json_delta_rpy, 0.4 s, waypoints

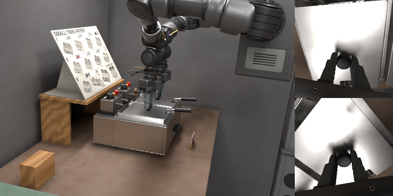R 509 -108 965, 0 0 -100, -40 -92 0, 26. L 484 64 966, 0 0 -100, -17 -98 0, 26. Base. Camera 0 1235 1378, 37 -88 -29, -91 -40 6

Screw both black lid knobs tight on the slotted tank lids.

{"right": {"position": {"x": 0.5, "y": 0.7, "z": 0.9}, "rotation": {"roll": 0.0, "pitch": 0.1, "yaw": -56.1}, "grip": 0.20}, "left": {"position": {"x": -0.5, "y": 0.4, "z": 0.4}, "rotation": {"roll": -0.2, "pitch": 0.2, "yaw": -56.5}, "grip": 0.21}, "base": {"forward": 0.2, "left": 0.0, "turn_left": 0.0}}
